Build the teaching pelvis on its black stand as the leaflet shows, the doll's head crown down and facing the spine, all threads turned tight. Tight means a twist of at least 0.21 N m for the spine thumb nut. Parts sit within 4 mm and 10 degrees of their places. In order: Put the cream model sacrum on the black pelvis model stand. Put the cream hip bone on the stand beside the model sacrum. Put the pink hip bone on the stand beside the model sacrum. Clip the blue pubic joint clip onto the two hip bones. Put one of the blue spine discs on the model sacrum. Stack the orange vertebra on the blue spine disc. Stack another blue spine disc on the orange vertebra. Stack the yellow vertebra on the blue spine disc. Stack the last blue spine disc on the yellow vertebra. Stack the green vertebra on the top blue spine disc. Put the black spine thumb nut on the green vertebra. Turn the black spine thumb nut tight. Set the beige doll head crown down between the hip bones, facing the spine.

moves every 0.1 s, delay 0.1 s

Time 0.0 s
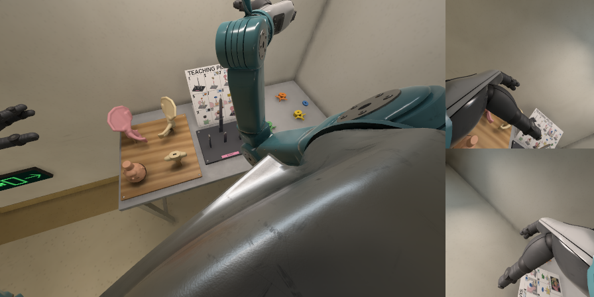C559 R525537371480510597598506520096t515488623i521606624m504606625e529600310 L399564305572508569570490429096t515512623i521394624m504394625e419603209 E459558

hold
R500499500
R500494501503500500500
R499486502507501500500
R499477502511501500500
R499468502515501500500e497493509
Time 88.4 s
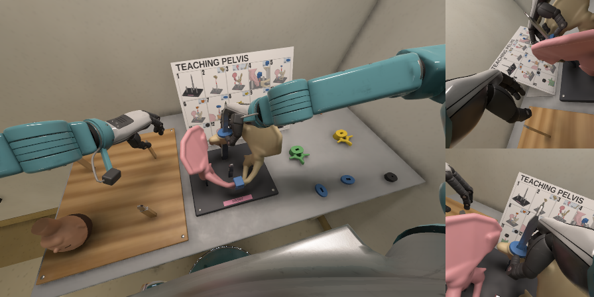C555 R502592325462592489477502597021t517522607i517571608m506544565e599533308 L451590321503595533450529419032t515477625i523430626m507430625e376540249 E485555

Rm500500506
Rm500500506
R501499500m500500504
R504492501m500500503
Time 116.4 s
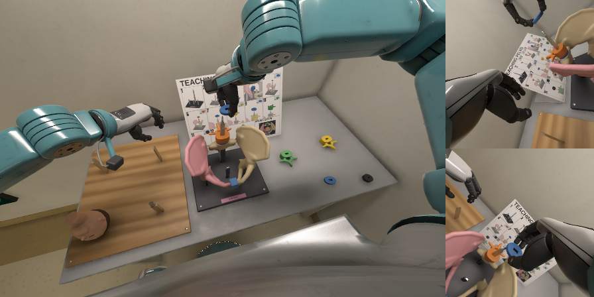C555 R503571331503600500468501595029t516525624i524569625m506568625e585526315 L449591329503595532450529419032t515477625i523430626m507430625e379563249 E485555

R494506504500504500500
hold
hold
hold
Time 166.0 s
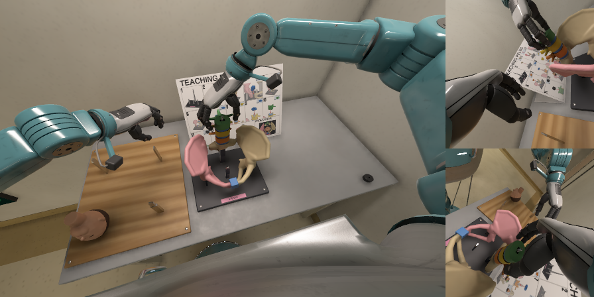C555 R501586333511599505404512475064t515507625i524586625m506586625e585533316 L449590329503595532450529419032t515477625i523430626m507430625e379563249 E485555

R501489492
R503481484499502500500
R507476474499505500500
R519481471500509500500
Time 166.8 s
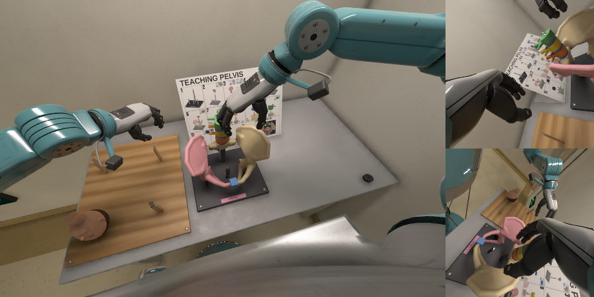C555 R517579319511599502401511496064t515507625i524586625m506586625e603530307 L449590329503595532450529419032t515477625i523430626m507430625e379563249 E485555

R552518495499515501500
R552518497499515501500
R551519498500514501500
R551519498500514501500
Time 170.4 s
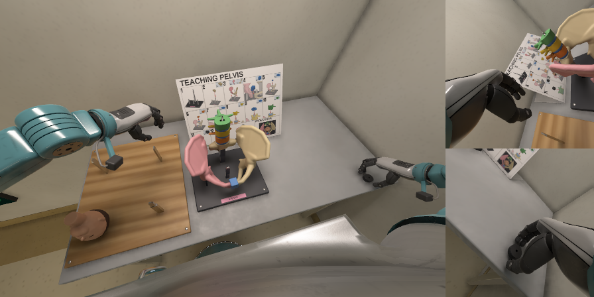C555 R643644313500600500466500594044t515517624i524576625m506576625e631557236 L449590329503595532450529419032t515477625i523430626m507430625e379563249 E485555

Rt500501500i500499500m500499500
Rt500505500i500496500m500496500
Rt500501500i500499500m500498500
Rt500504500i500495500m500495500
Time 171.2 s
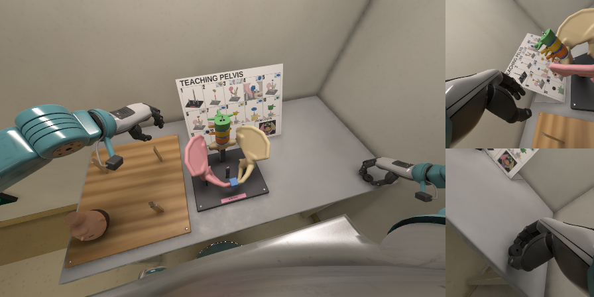C555 R643644313500600500466500594029t515525624i524569625m506569625e631557236 L449590329503595532450529419032t515477625i523430626m507430625e379563249 E485555

Rt500501500i500498500m500496500
Rt500499500i500501500m500498500
Rt500505499i500498499
Rt501510498i499495499m500497499
R500499499t500508498i500496499m500498499
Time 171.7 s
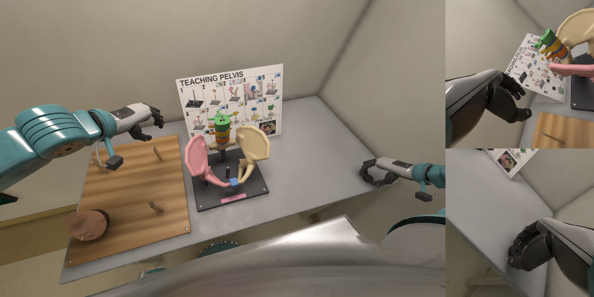C555 R643644313500600500466500594028t515525624i524568625m506567625e631557236 L449590329503595532450529419032t515477625i523430626m507430625e379563249 E485555

R500491500t500506499
R500482500t500507499m500497499
R500480500t500508498i499496499
R500482500
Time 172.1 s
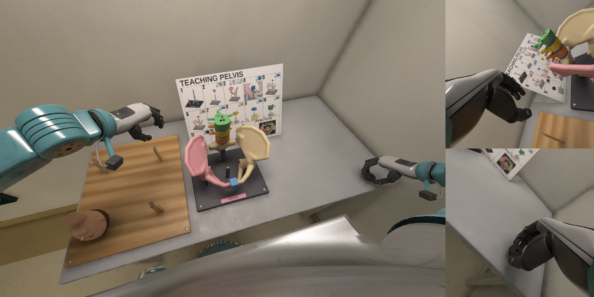C555 R643641313500600500466500594026t515526624i524567625m506567625e632555235 L449590329503595532450529419032t515477625i523430626m507430625e379563249 E485555

R500489500t501509498i499495499m500495498
Rt501509498
hold
Rt501510498
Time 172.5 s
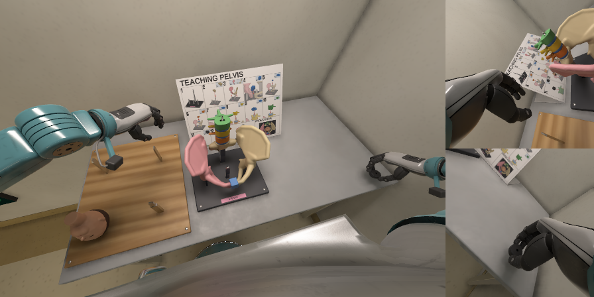C555 R643635313500600500466500594025t515527624i524567625m506567625e632552234 L449590329503595532450529419032t515477625i523430626m507430625e379563249 E485555

R499499500
R495493499501496500500
R489486498501492500500
R478482500500487501500
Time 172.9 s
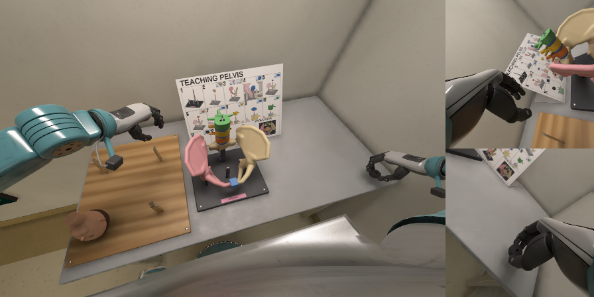C555 R642634313500600500464500593025t516527624i524567625m506567625e632552233 L449590329503595532450529419032t515477625i523430626m507430625e379563249 E485555

R467481503500484501500
R461480506500482500500
R460480505500481500500
R459480505500480501500
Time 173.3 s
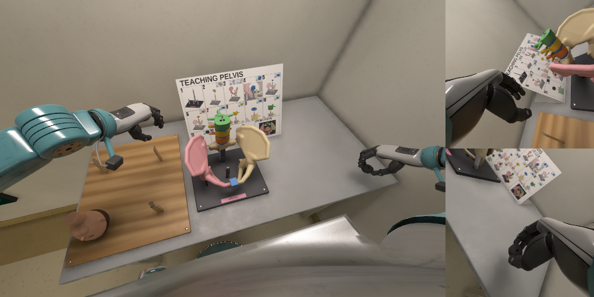C555 R627625315500600501441500581025t516527624i524567625m506567625e632549232 L449590329503595532450529419032t515477625i523430626m507430625e379563249 E485555

R459480505500481501500t501512497i499493498m500494498
R459481506500481501500
R459481506500481501500
R459481506501481501500
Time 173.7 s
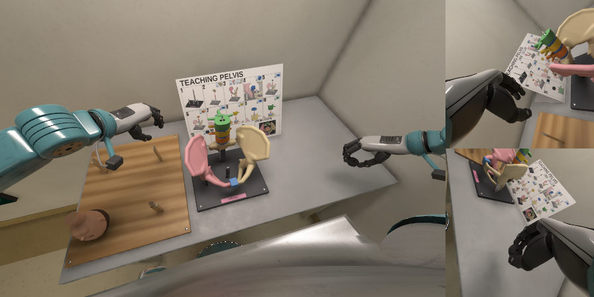C555 R610616317499600501421499561025t516527624i524567625m506566625e633546237 L449590329503595532450529419032t515477625i523430626m507430625e379563249 E485555

R459481505501481501500t501513497i499494499e501499520
R459481505500481501500e500500524
R459481506500481500500
R459481506500481500500
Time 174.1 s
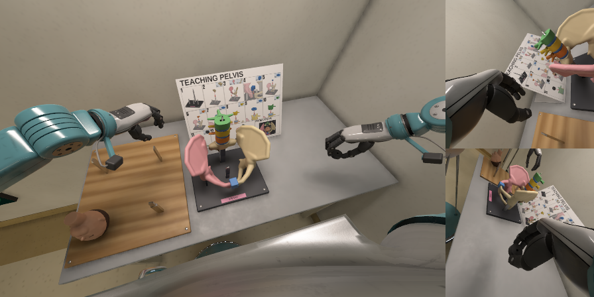C555 R592608319498600501407498536025t516527624i524567625m506566625e634545245 L449590329503595533450529419032t515477625i523430626m507430625e379563249 E485555

R459481506500481501500
R458481506500481501500
R459481506500481501500
R459481506500481501500
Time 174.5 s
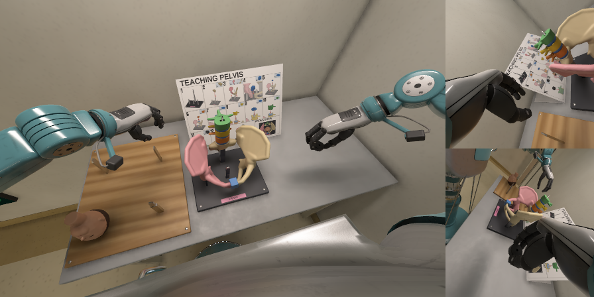C555 R574600322498600501400498508025t516527624i524567625m506566625e633542260 L449590329503595532450529419032t515477625i523430626m507430625e379563249 E485555

R458481505500481501500
R458481506500481501500
R459482506500481501500
R459482506500481500500
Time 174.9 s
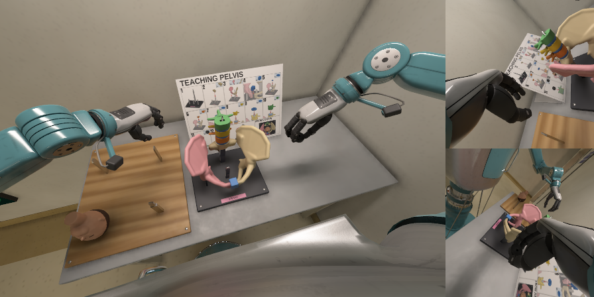C555 R556592325497600500402497480025t516527624i524567625m506566625e627537277 L449590329503595532450529419032t515477625i523430626m507430625e379563249 E485555

R459482506500481500500e472484541
R459482506500481501500e469483538
R459482506500481501500
R459482506500481501500
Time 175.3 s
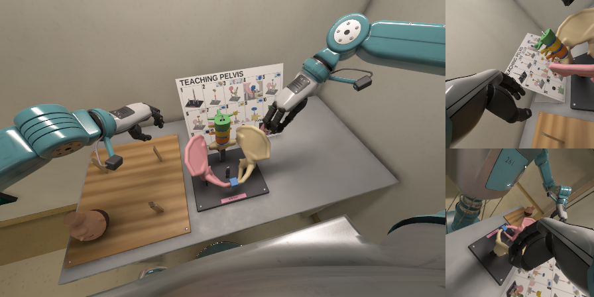C555 R539584327497600499412496453025t516527624i524567625m506566625e616530295 L449590328503595532450529419032t515477625i523430626m507430625e379563249 E485555

R459482505500481501500
R460483505500481500500
R460483506500481500500e452490526
R460484506500482500500e450489522
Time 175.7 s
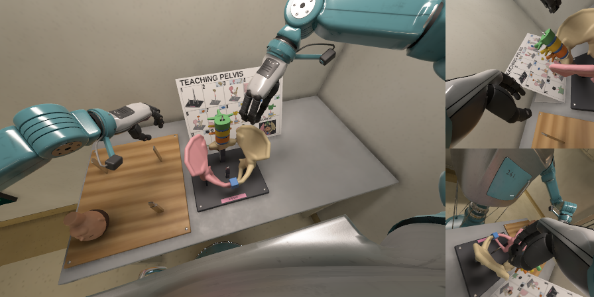C555 R521576330497600497429496430025t516527624i524567625m506566625e598526309 L449590328503595532450529419032t515477625i523430626m507430625e379563249 E485555

R460485505500482500500e449493518
R463487505500482501500e448495515
R467490505500483501500
R479499503500487500500
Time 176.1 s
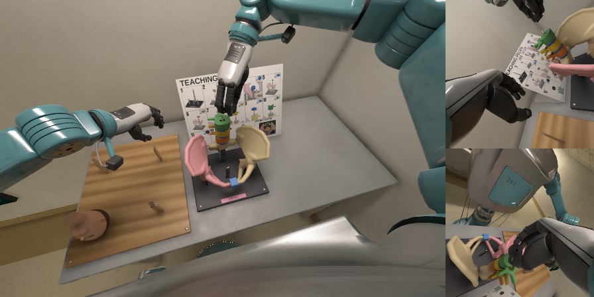C555 R505570332497600496450495413025t516527624i524567625m506566625e576523318 L449591329503595532450529419032t515477625i523430626m507430625e379563249 E485555

R491508501500491500500
R499507501
R500503500
hold
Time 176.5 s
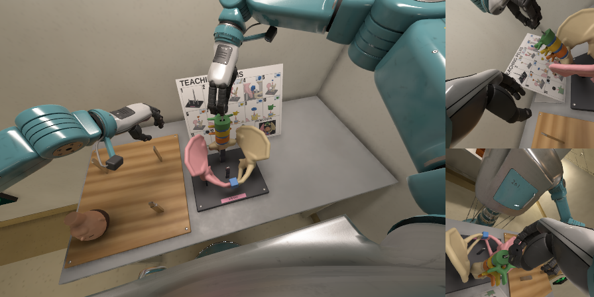C555 R501572333497600495460495408025t516527624i524567625m506566625e566524320 L449590329503595532450529419032t515477625i523430626m507430625e379563249 E485555

hold
R501506500500500499500
R501511500499500498500
R500514500
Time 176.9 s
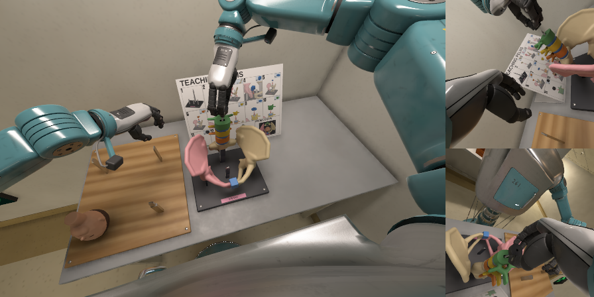C555 R501574333498600495460495408025t516527624i524567625m506566625e566525320 L449590329503595532450529419032t515477625i523430626m507430625e379563249 E485555

R500514500
R500512500
R500509500
hold
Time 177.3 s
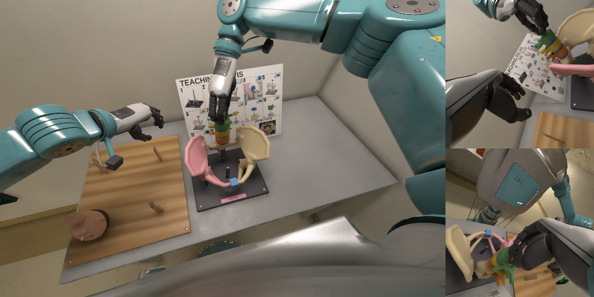C555 R501579333499600495460495408025t516527624i524567625m506566625e565528320 L449590329503595532450529419032t515477625i523430626m507430625e379563249 E485555

hold
R500501499
hold
R500501499500503500500
R500501499500521500500e522495497
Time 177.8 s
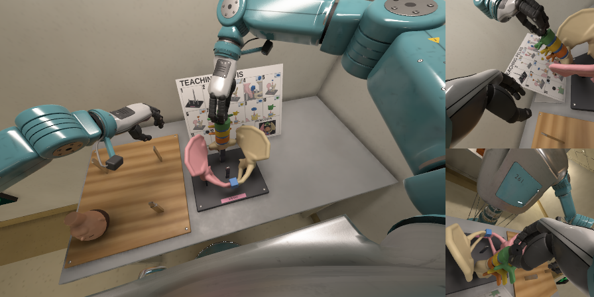C555 R501579333499600495460495409025t516527624i524567625m506566625e565528320 L449590329503595532450529419032t515477625i523430626m507430625e379563249 E485555

R500501500500541500500
R501501500499551501500e551489487
R501501499499553501500
R500501499499552501500
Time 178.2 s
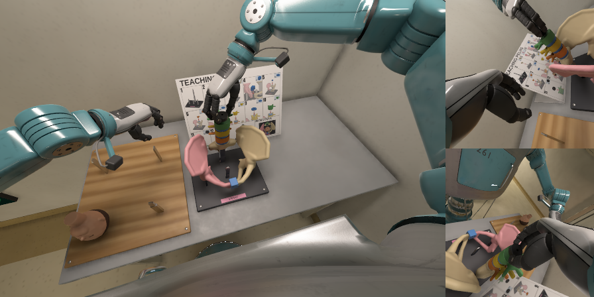C555 R501580333497600497416496446025t515527624i524567625m506566625e579525317 L449590329503595533450529419032t515477625i523430626m507430625e379563249 E485555

R500501500500549501500e528473481
R500501500500542501500
R500501500500535501500
R499501500500532501500e487453484
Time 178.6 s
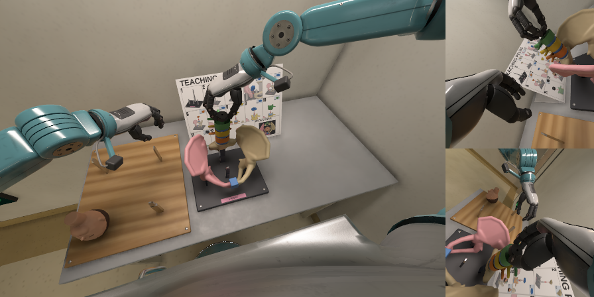C555 R501580333495600500401495510025t515527624i524567625m506566625e591514310 L449590329503595532450529419032t515477625i523430626m507430625e379563249 E485555

R499501500500529501500e469440480
R500501500500523500500e467450481
R500501499499519500500e481476490
R500502500499518500500
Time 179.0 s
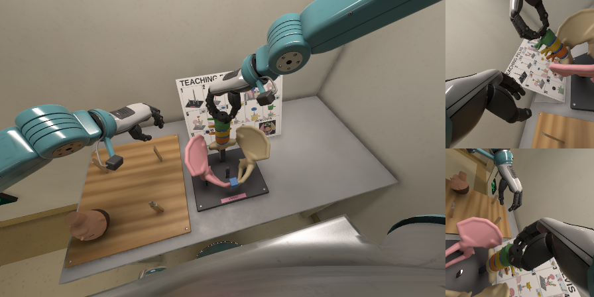C555 R501579333495600502411495546025t515527624i524566625m506566625e583493302 L449590329503595532450529419032t515477625i523430626m507430625e379563249 E485555

R500501500500518500500e509515508
R500501500501518500500e512520510
R500502501501523500500e507524513
R500502501500536500500e493523517
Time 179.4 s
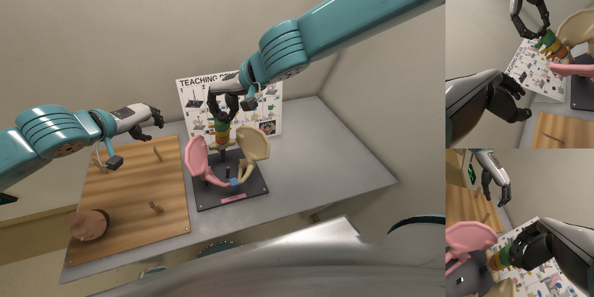C555 R501580333495600503427495568025t514527624i524566625m506567625e584496304 L449590329503595532450529419032t515477625i523430626m507430625e379563249 E485555

R500501501500548500500
R499501501501552500500
R499501500501553500500e444492507
R500501501500554499500
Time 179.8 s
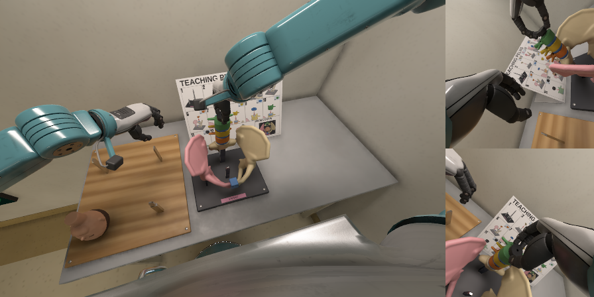C555 R501580333497600505486495599025t515527624i524567625m506567625e574501310 L449590329503595532450529419032t515477625i523430626m507430625e379563249 E485555

R500501501500554499500e444499501
R500501501500553499500e447500497
R500501501500553499500
R500501501500553499500t503513497i499493498m500495499
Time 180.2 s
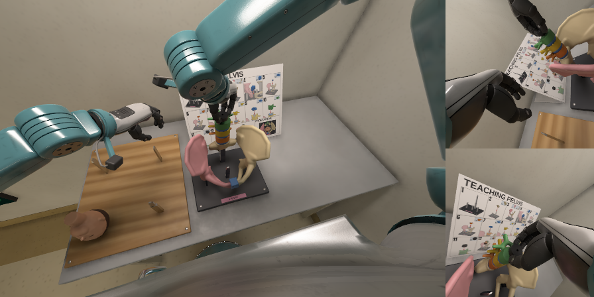C555 R501579333501600505560496580025t515527624i524566625m506566625e552499310 L449590329503595532450529419032t515477625i523430626m507430625e379563249 E485555

R501501501500553499500e467516501
R501501501500553499500
R501501500500545499500
R501501500499525499500
